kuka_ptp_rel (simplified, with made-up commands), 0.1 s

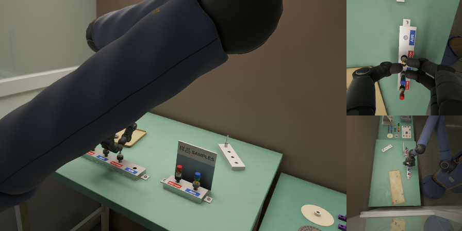R joints 24 132 -16 134 -70 35 -8, 379 -568 71, 1 0 -100, -69 72 -1, 5, tips 0 -15 158, 15 13 160, -15 12 159. Torso joints 433. Base. Camera -394 -479 501, 88 -30 -37, -28 -95 9

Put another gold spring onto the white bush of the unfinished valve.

PTP_REL {A1 -0.01, A2 -0.08, A3 -0.08, A4 0.05, A5 0.03, A6 -0.13, A7 0.04}
GRIP(4.4)
